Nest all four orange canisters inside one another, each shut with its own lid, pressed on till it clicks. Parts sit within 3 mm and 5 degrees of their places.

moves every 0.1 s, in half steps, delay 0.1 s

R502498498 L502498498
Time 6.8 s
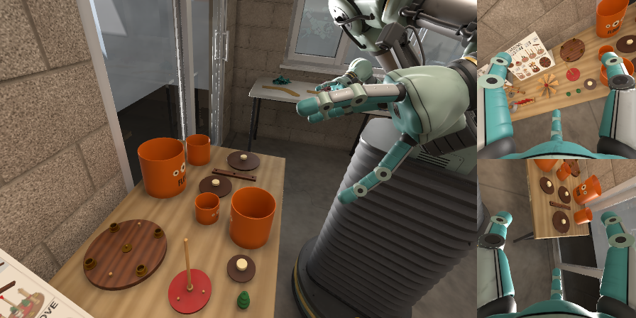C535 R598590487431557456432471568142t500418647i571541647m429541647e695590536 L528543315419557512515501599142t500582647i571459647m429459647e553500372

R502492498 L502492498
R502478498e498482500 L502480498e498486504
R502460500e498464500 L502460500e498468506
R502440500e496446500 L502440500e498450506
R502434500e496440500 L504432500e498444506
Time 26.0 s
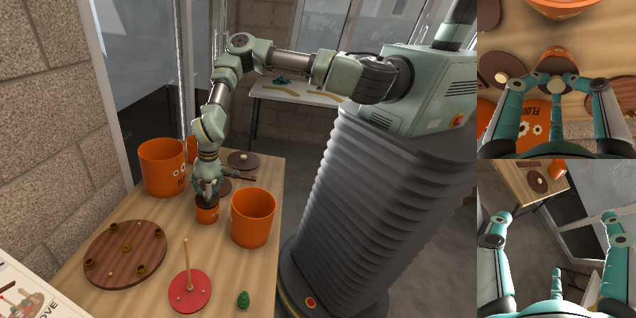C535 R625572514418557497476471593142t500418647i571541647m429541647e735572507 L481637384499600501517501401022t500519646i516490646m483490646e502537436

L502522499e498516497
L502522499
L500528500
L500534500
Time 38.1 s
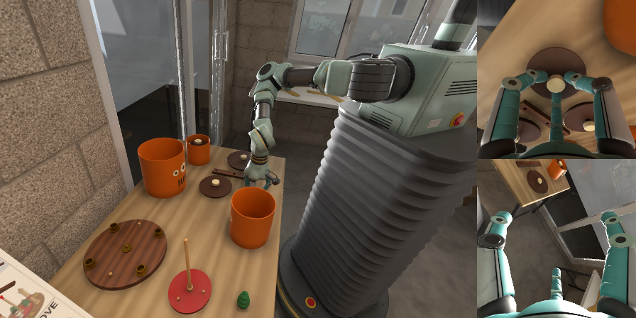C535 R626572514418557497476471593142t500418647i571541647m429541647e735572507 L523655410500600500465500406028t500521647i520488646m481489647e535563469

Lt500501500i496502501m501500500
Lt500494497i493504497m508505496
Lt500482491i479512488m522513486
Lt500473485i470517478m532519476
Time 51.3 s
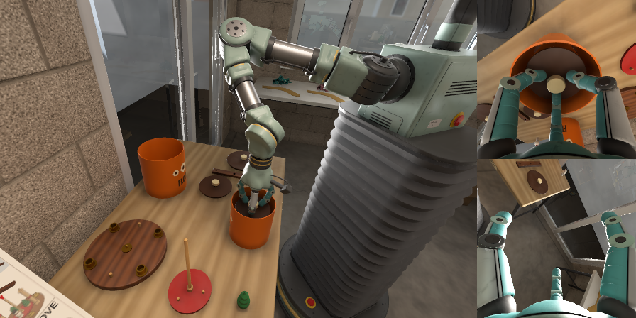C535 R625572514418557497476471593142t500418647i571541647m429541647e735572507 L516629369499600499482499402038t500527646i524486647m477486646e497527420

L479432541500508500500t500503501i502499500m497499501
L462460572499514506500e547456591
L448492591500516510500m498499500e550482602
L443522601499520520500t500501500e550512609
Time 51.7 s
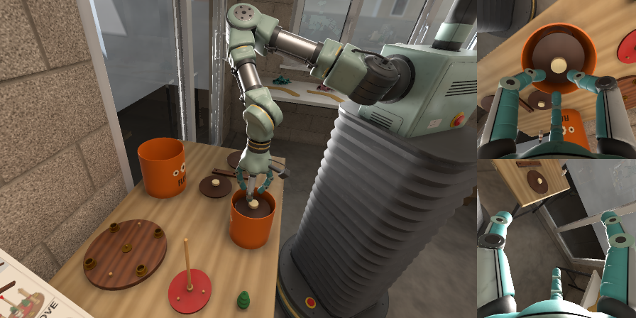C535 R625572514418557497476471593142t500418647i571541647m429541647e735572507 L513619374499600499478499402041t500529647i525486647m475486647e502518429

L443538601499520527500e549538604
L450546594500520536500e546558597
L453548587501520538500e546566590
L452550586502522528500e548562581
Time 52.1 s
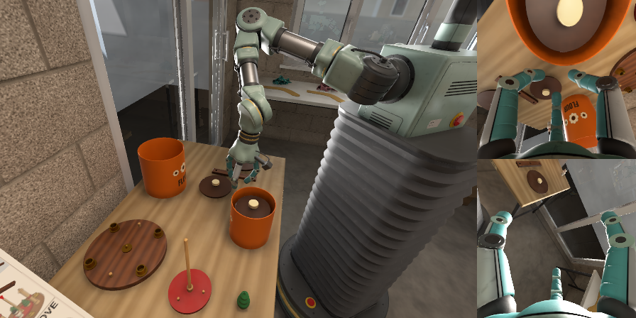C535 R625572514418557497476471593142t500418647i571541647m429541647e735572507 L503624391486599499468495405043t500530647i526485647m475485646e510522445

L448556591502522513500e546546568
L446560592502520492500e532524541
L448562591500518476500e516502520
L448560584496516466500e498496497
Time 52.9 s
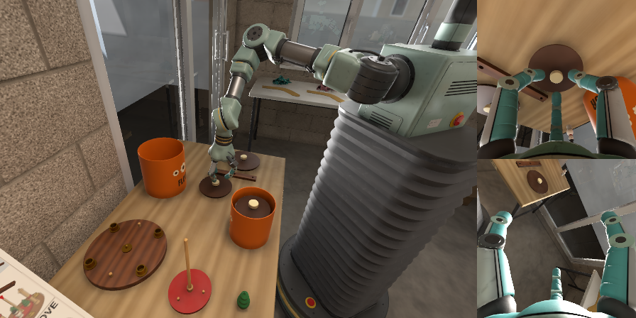C535 R625572514418557497476471593142t500418647i571541647m429541647e735572507 L487644419495600501450499414043t500530647i526485647m475485646e517533456

hold
hold
L501500497500500500500
hold
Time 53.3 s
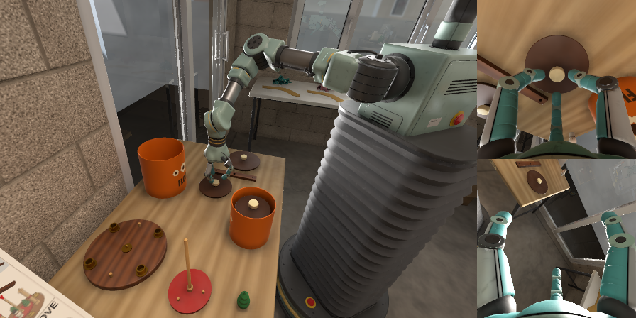C535 R625572515418557497476471593142t500418647i571541647m429541647e735571507 L485647422500600500450500414043t500530647i526485647m475485646e518539458

hold
hold
L501516497e507530507
L499532498t500495500i496503500m503502501e512556511
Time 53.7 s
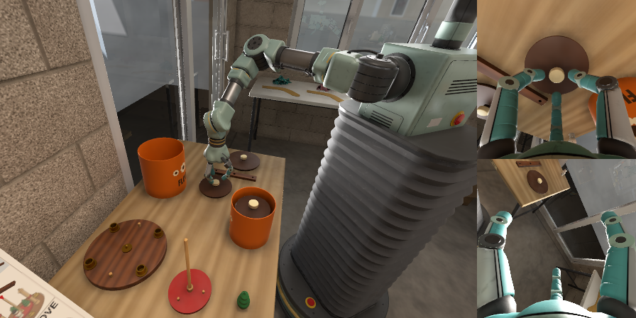C535 R625572514418557497476471593142t500418647i571541647m429541647e735571507 L485648422500600500449500414043t500530647i526485647m475485646e518539459

L501542497t500494500i495503500m504502501e516570513
L500536500t500494500i495503500m504502500e519562514
L502522499t500494500i495503500m505503500e518546512
L502510499t500494500i495503500m505503500e513532508
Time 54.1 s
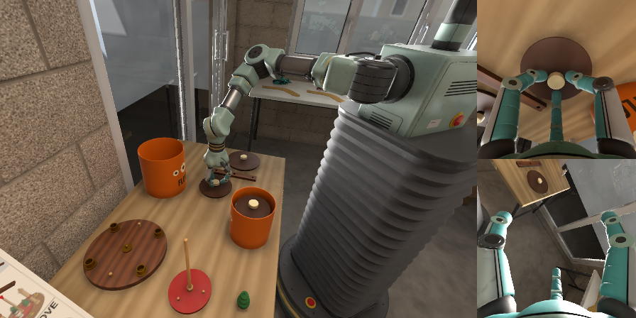C535 R625572514418557497476471593142t500418647i571541647m429541647e735572507 L485654422500600500450500414032t500524647i521488647m478487647e521550461

Lt500494500i495503500m505503500e509518506
Lt500500499i499500499m505503499
Lt500493497i491505496m509505496
Lt500481490i477513486m523513486
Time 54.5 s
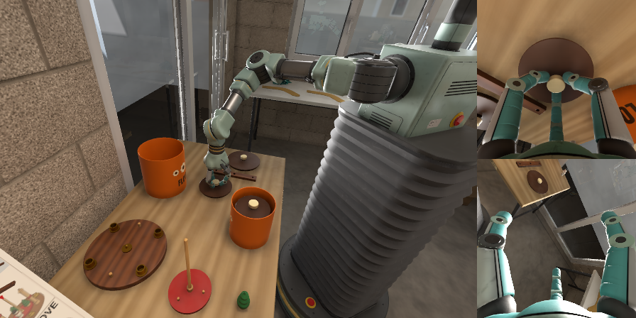C535 R626572514418557497476471593142t500418647i571541647m429541647e735572507 L485655422500600500449500414026t500520647i519489648m481489648e522552461

Lt500477488i472516482m527516482
hold
L501484497500498500500
L501462497500494500500
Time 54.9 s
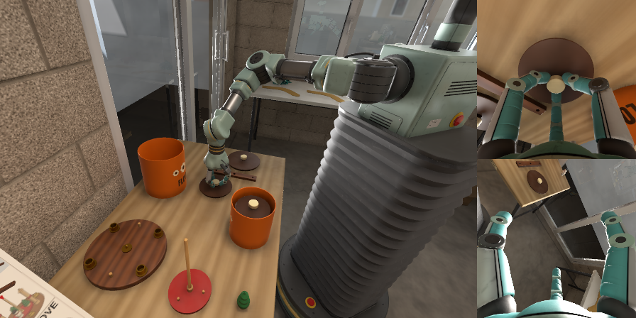C535 R625572514418557497476471593142t500418647i571541647m429541647e735572507 L485655422500600500449500414023t500519646i517490646m482490647e522552461

L503430493500488500500
L507400488500480500500
L513380479501470502500t500478488i472516481m528516481
L518374469500464500500t500475486i469518477m531518477e504396499
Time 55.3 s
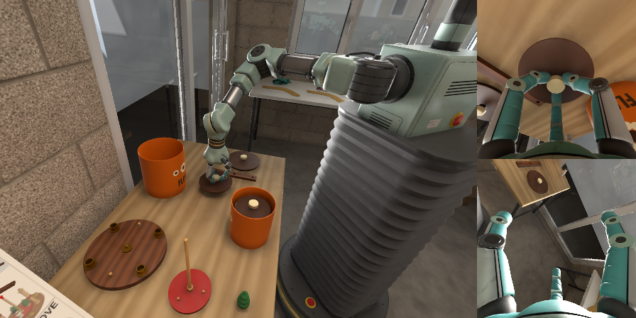C535 R625572514418557497476471593142t500418647i571541647m429541647e735572507 L485647421500600500454500411023t500519646i517490646m482490647e522545462

L525376454500460500500t500472483i466520473m534520473
L532384440502458499500t500471482i465521471m535521471
L539396423502458499500m535521472
L546408411502456499500i465520472
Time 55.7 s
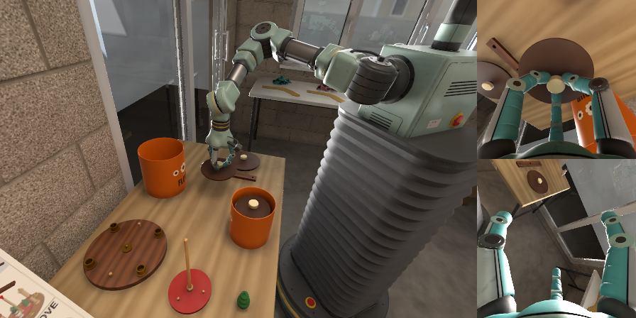C535 R626572514418557497476471593142t500418647i571541647m429541647e735572507 L488627415499600500474500403022t500518646i517490646m483490646e522528461

L551424400500456500500e476438454
L555438395500456500500e467450445
L559452388500456500500e458462434
L561466384499458498500e451474424
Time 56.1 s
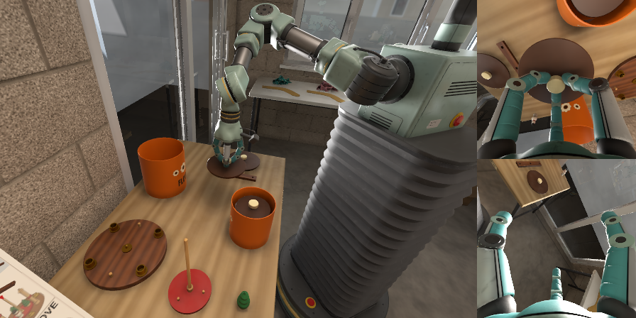C535 R626572514418557497476471593142t500418647i571541647m429541647e735572507 L496613400499600500499500400022t500518646i517490646m483490646e518516454

L562478381499460498500
L561490384499462498500
L555502395500468500500
L544512415500476500500
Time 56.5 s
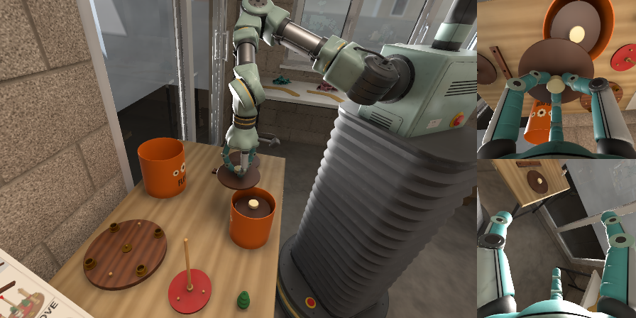C535 R625572514418557497476471593142t500418647i571541647m429541647e735572507 L506609381500600500522500403022t500518646i517490646m483490646e509513439

L531514443500484500500
L518508469
hold
hold
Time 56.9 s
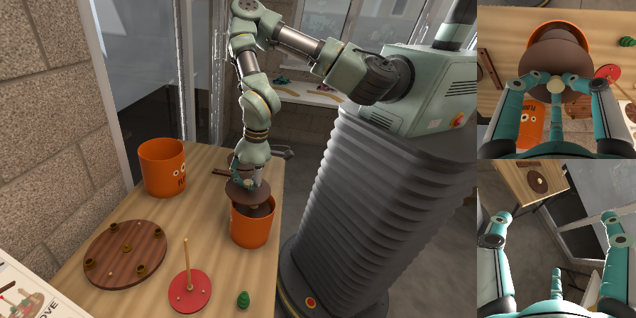C535 R625572514418557497476471593142t500418647i571541647m429541647e735572507 L511611370500600501533501406022t500518646i517490646m483490646e503516428

hold
hold
L518512495
L532526490
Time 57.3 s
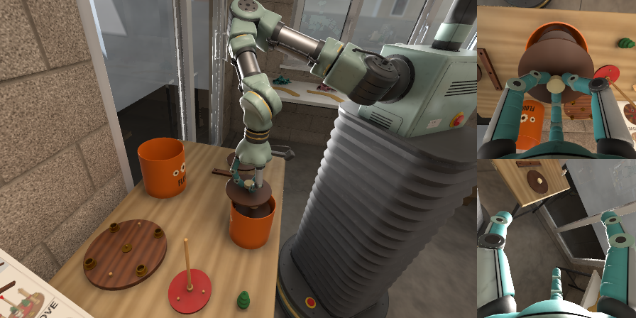C535 R625572514418557497476471593142t500418647i571541647m429541647e735572507 L512611370500600500534500406022t500518646i517490646m483490646e502516427

L535540491
L526542492
L514538495
L508532497
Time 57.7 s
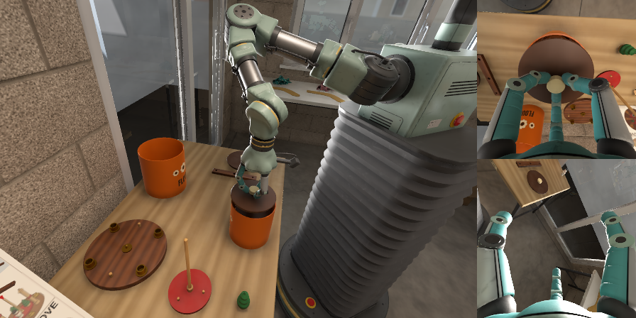C535 R625572514418557497476471593142t500418647i571541647m429541647e735572507 L516617369500600500534501406022t500518646i517490646m483490646e500520424

L503526501e496518493
L502524499e496514493
L502522499
L502524499t500473484
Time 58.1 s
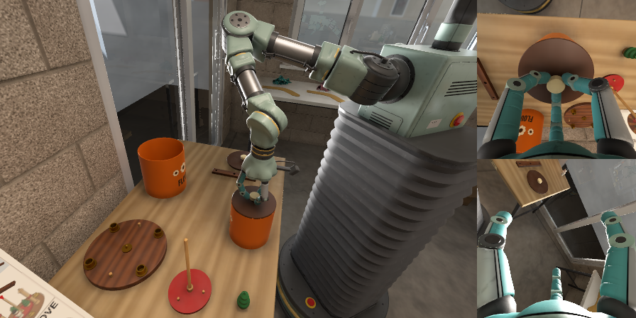C535 R625572514418557497476471593142t500418647i571541647m429541647e735572507 L517622368500600500534500406022t500518646i517490646m483490646e499524422

L502530499t500472483m535521472
L502536499
L500536500502500499500
L500530500
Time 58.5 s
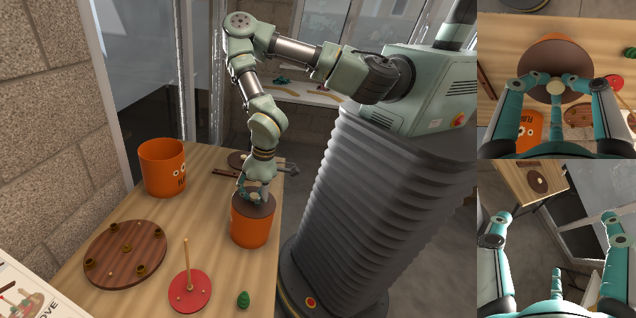C535 R626572515418557497476471593142t500418647i571541647m429541647e735572507 L517623368499600500534500406022t500517645i516490645m482489646e498525422

L500514500
L500500500
L500496500
hold
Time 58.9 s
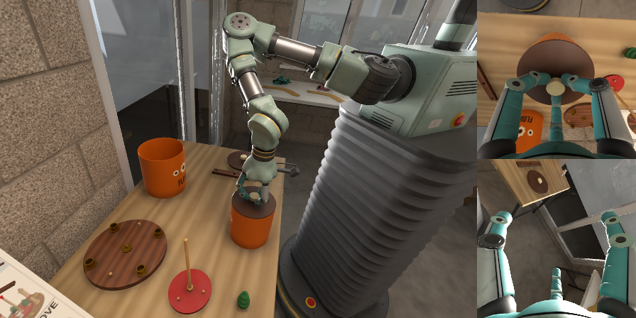C535 R626572514418557497476471593142t500418647i571541647m429541647e735572507 L517623368499600500534500406022t500517645i516490645m482489645e498525422

hold
hold
L500476500500502500500
L495448503500506500500
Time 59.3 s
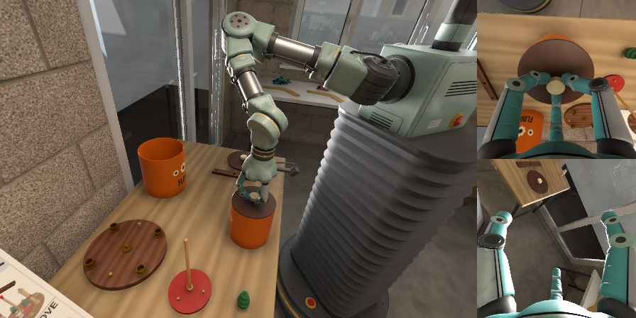C535 R625572514418557497476471593142t500418647i571541647m429541647e735572507 L517622368499600500534501406022t500517645i516490645m482489646e499524422

L479416512500512500500
L464394525500520500500
L445384540500526500500e562410569
L432386549500530500500e568416575
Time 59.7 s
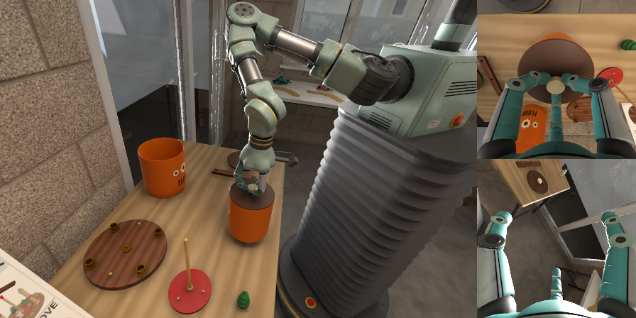C535 R625572514418557497476471593142t500418647i571541647m429541647e735572507 L514613370500600500528500404022t500518645i517490645m482489646e502517427

L419396555501532502500e566428566
L411406558500534500500e562444559
L408414560500536500500e555456550
L404418562500538500500e547464541
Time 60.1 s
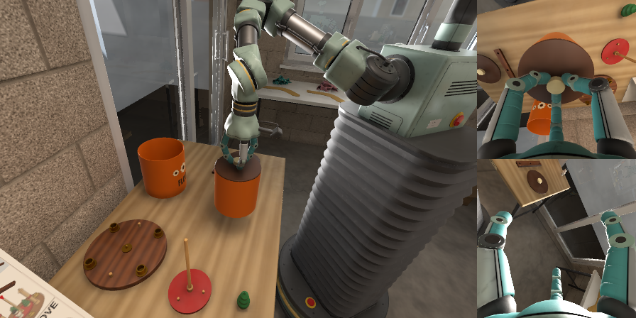C535 R625572514418557497476471593142t500418647i571541647m429541647e735572507 L501596379500600501511501401022t500518645i517490645m482489646e513504438

L404424565501538502500e539470529
L402428566501540502500e530474519
L401432567501540502500e521480510
L399434568501540502500e511486502
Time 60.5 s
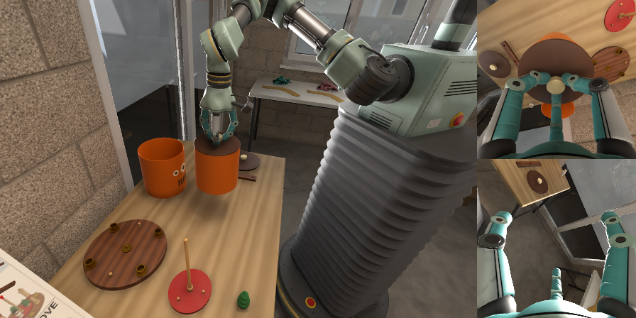C535 R625572514418557497476471593142t500418647i571541647m429541647e735572507 L485584389500600500490500401022t500518645i517490645m482489646e519499443

L397436570501538502500e502492496
L397440570501538502500e492498488
L397444572500538500500e484502480
L396450571501538502500
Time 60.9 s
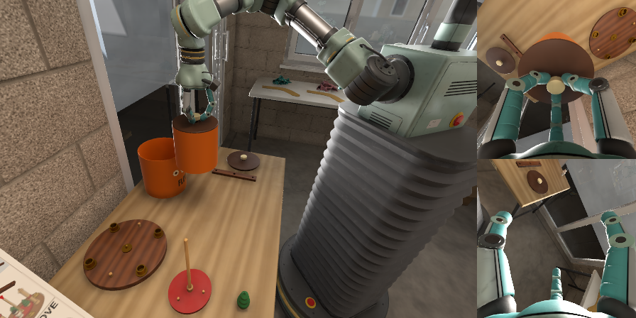C535 R625572514418557497476471593142t500418647i571541647m429541647e735572507 L468575401500600501468501405022t500518645i517490645m482489646e520497443

L392456573501536502500
L392462573501534502500
L396478571501530502500
L402492566501528502500
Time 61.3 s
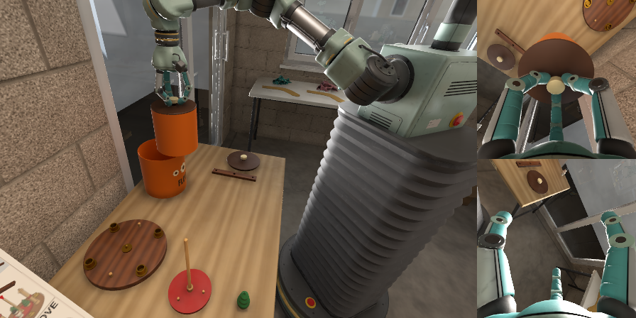C535 R625572514418557497476471593142t500418647i571541647m429541647e735572507 L450568413501600500449501414022t500518645i517490645m482489646e515499437

L422514553501524502500
L448528538501518502500
L475528520501512502500
hold
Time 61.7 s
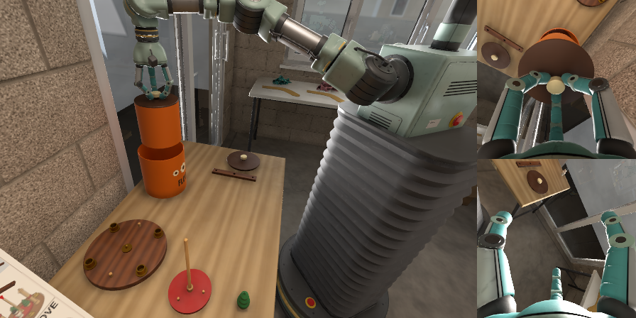C535 R625572514418557497476471593142t500418647i571541647m429541647e735572507 L436570423501600500437501422022t500518645i517490646m482489646e505510430

L501500502
hold
L506494498501500502500
hold
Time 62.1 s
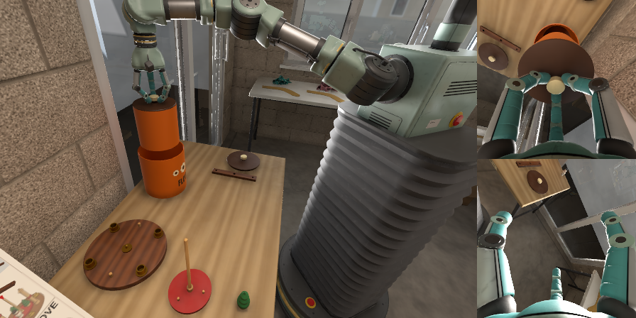C535 R625572514418557497476471593142t500418647i571541647m429541647e735572507 L434573424501600500435501424022t500518645i517490646m482489646e504513429

hold
hold
hold
hold
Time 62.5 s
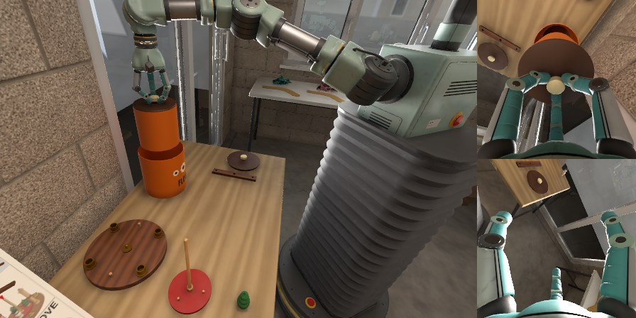C535 R625572514418557497476471593142t500418647i571541647m429541647e735572507 L434573424500600501435501424022t500518645i517490646m482489646e504512429

hold
hold
L503492498
L505500497
L509520489
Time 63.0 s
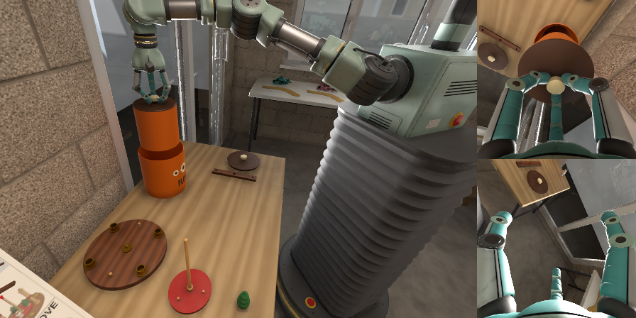C535 R625572514418557497476471593142t500418647i571541647m429541647e735572507 L434573424500600501435501424022t500518645i517490646m482489646e504512429

L512548485503500501500
L510578486
L506598491
L505612497e487562513
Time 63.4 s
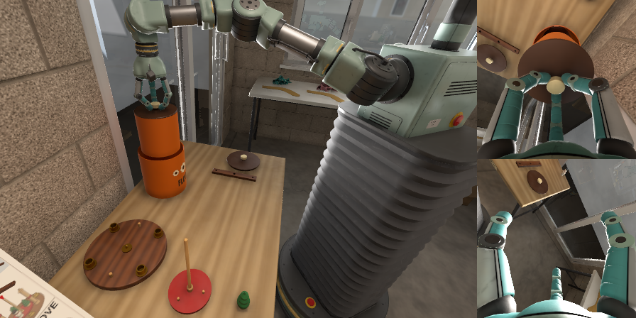C535 R625572514418557497476471593142t500418647i571541647m429541647e735572507 L435582422500600502435501424022t500518645i517490646m482489646e504517432

L503616498e487568509
L504616499e488572508
L504612499i465520472m535521473e488576503
L506602498e487572499
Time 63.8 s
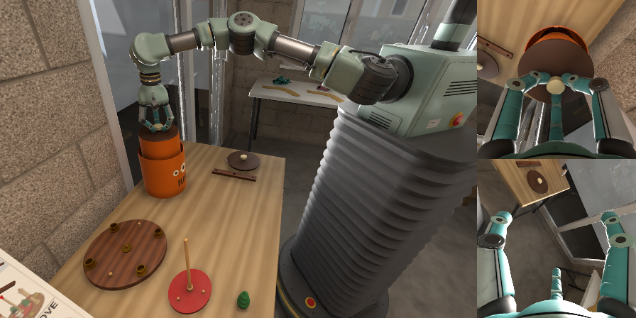C535 R625572514418557497476471593142t500418647i571541647m429541647e735572507 L435600422500600502435502424022t500518645i517490646m482489646e502525433

Re497502502 L503588498e491564497
L503564498e494550494
L503542498
L504524499
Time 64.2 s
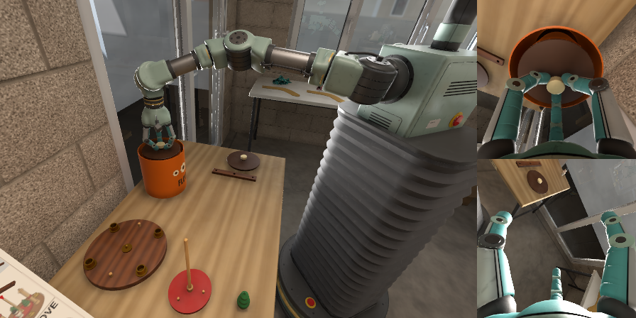C535 R625572514418557497476471593142t500418647i571541647m429541647e735572507 L435617422500600502435501424022t500518645i516490645m482489646e501536432

L504514499
hold
hold
hold
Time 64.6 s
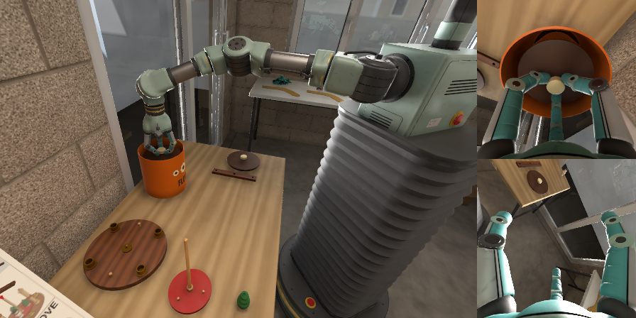C535 R625572514418557497476471593142t500418647i571541647m429541647e735572506 L435621422500600502435501424022t500517645i516490645m482489646e501539432

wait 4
L503498498t500476486i469518477m531519478
L503496498t500489495i486508493m514509493
Lt500501500i500500501m500500501
Lt500502500i501499500m499499500
Lt500502500i502499500m498499500
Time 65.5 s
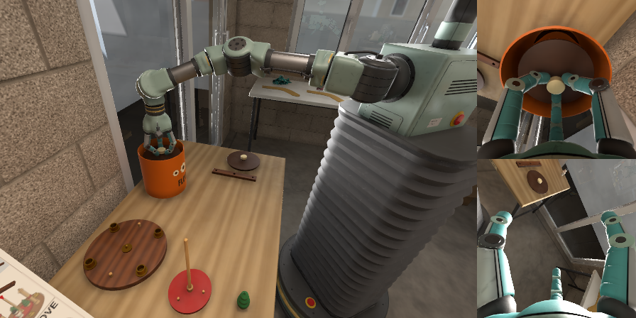C535 R625572514418557497476471593142t500418647i571541647m429541647e735572507 L435621422500600502435501424024t500519646i517490646m481489647e500539432

Lt500503499i503498499m497498499
Lt500505500i504498500m496498500
Lt500505501i504498500
Lt500504501m499500500
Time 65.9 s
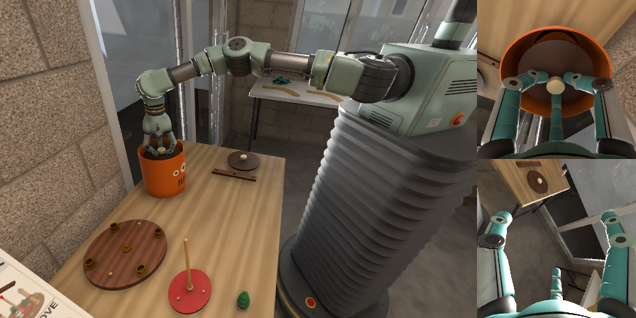C535 R625572514418557497476471593142t500418647i571541647m429541647e735572507 L435621422500600502435501424032t500523645i521488646m478487646e500539432

hold
L504494499
hold
hold
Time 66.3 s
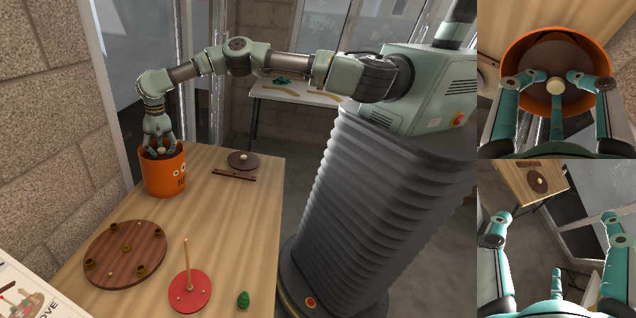C535 R625572514418557497476471593142t500418647i571541647m429541647e735572507 L435621422500600502435501424037t500527646i523486646m477487646e500539432

hold
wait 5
L504470499
L507446503499500503500
L523430513502500511500
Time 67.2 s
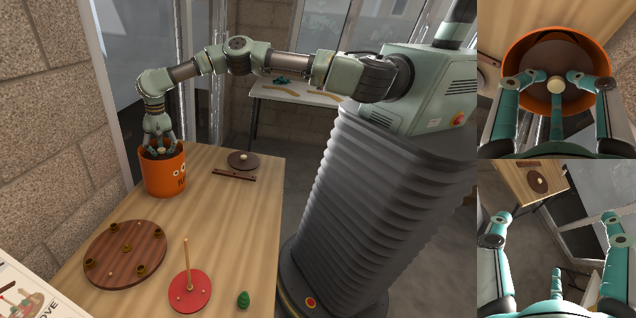C535 R625572514418557497476471593142t500418647i571541647m429541647e735572507 L435620422500600502435501424037t500527646i523486646m477487646e501539432

L547432526502500518500t500503500i503499500m498498500
L572452538506500527500
L589474549509500535500m498499500e586406599
L597498550511500538500e586418584
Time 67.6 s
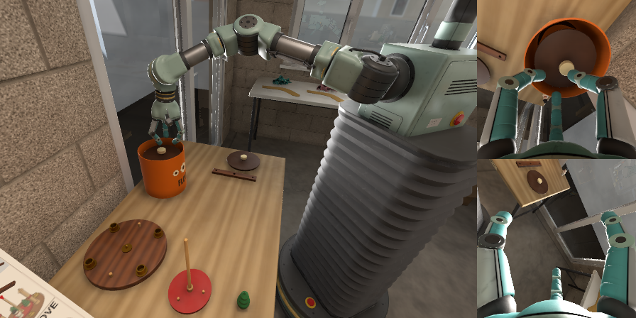C535 R625572514418557497476471593142t500418647i571541647m429541647e735572507 L442610427489599505435497424042t500529646i525486646m475485646e507525442

L599512549512498540500e579432567
L599522546513498537500e578462568
L598526545515498536500e584504585
L599532549517500536500
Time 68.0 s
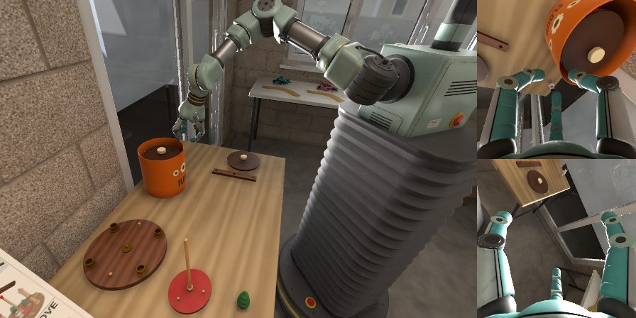C535 R626572514418557497476471593142t500418647i571541647m429541647e735572507 L457612436468594512437488423043t500530646i526485646m475485646e521512455

L602536554519500535500
L605540559520502530500
L607542558515502512500e582556568
L605544559509504492500e571530548
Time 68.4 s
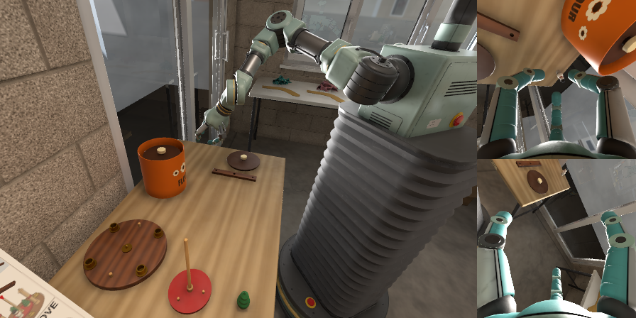C535 R626572514418557497476471593142t500418647i571541647m429541647e735572507 L473618446451585522439485422043t500530646i526485646m474485646e536521470

L599544561501504473500e570516539
L594546560493504461500e575528539
L589548556485502457500e576528538
L586548555482500456500e562518528
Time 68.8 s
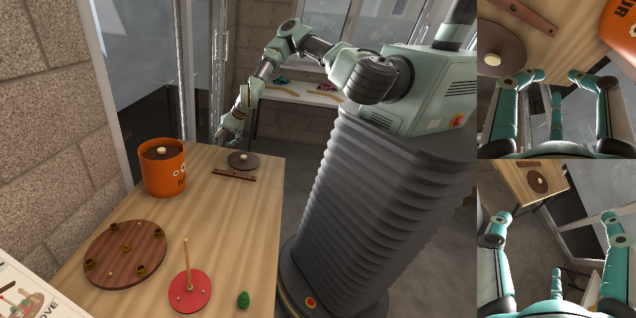C535 R626572514418557497476471593142t500418647i571541647m429541647e735572507 L490626456464590523436494423043t500530646i526485646m474485646e548527478

L585550554479500459500
L582556553478500460500
L581564552475500464500
L574570549476500468500
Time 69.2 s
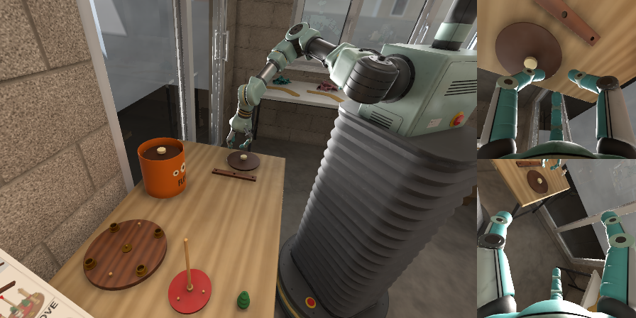C535 R626572514418557497476471593142t500418647i571541647m429541647e735572507 L505635465486598511435500424043t500530646i526485646m474485646e557529482

L559568537480500477500
L540556524487500485500
L521534510
L508516502
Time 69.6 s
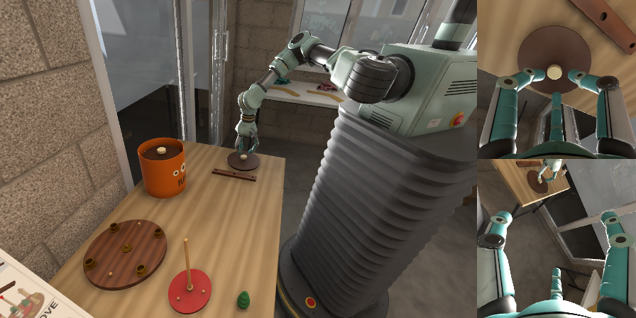C535 R626572515418557497476471593142t500418647i571541647m429541647e735572507 L514646471499600500435500424043t500530646i526485646m474485646e562536484

hold
hold
hold
hold
hold
